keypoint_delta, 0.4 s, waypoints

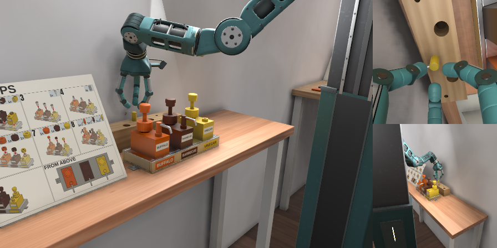R -150 266 1041, -5 100 3, 4 4 -100, 25, tips 0 -21 153, 18 10 152, -18 10 152. Base. Camera 397, 1 30 95, 100 -4 0

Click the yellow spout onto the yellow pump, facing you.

R499504503493500504504501496i500500500m500500500 B500500500
